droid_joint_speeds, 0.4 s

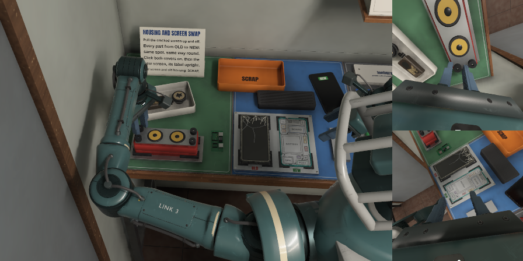R joints 124 44 -103 135 -84 50 35, 349 -29 136, 30 51 -81, 86 -51 -1, 57. L joints 89 64 -76 82 87 -103 -119, 488 433 70, 0 0 -100, -70 72 0, 23. Torso joints 285. Base. Camera -308 417 1010, 62 -11 -77, -17 -98 0

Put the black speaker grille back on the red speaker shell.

[0.00, 0.00, 0.00, 0.00, 0.00, 0.00, 0.00, 0.48, 0.14, -0.05, -0.06, 0.00, 0.05, -0.07, 0.10, 0.42, 0.000, 0.000, 0.000, 0.000]
